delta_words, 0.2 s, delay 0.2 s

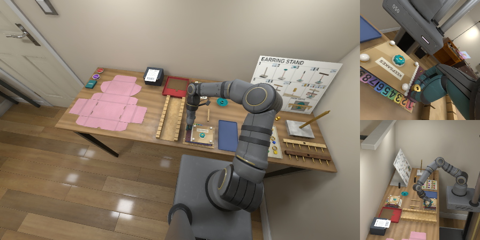R 59 666 346, 1 100 0, -29 0 -96, 14, tips 12 25 104, 18 51 105, 3 51 105. Base. Head 9 60. Camera 708, 0 86 50, 100 0 0

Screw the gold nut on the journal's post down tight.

R right 1 away 1 cw 32 close 14t503513496i499492497m500496498 B500500500
